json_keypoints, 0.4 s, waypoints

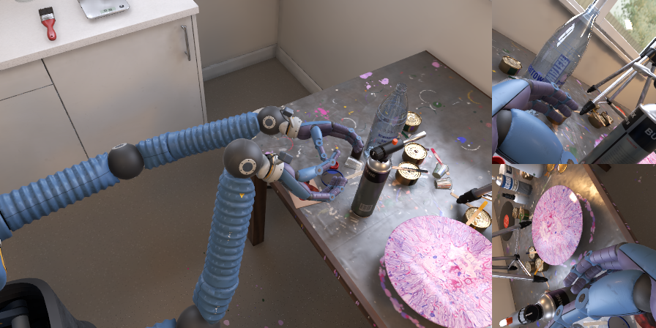R 1045 -178 274, 100 -2 -2, -3 -61 -79, 52, tips 15 8 144, 23 75 142, 6 75 142, -10 75 138. L 1172 -70 142, 9 -99 -14, -100 -10 0, 104, tips 15 18 141, 22 -101 142, 6 -101 143, -11 -101 138. Camera 573 -611 1033, 30 56 -78, 88 -48 -1
{"right": {"points": [924.6, -175.2, 275.9, 1045.6, -155.9, 302.6, 1043.6, -199.9, 245.2], "thumb": [14.9, 7.6, 143.7], "index": [23.1, 74.7, 141.9], "middle": [5.9, 75.1, 141.8], "ring": [-10.3, 75.5, 137.5]}, "left": {"points": [1160.4, 47.9, 158.1, 1110.0, -76.4, 141.9, 1233.5, -64.6, 141.6], "thumb": [15.2, 18.0, 141.4], "index": [22.5, -101.0, 142.4], "middle": [5.8, -101.1, 142.6], "ring": [-10.6, -101.2, 137.6]}}

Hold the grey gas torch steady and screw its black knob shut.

{"right": {"points": [925.0, -176.5, 276.2, 1045.9, -157.3, 302.9, 1044.0, -201.0, 245.6], "thumb": [15.0, 7.1, 143.5], "index": [23.2, 75.4, 141.9], "middle": [5.9, 75.1, 141.9]}, "left": {"points": [1158.8, 48.0, 160.0, 1108.1, -76.3, 143.6, 1232.0, -64.4, 143.4], "thumb": [15.0, 17.7, 141.1], "index": [22.5, -101.1, 142.4], "middle": [5.7, -101.3, 142.6], "ring": [-10.6, -100.6, 137.5]}}
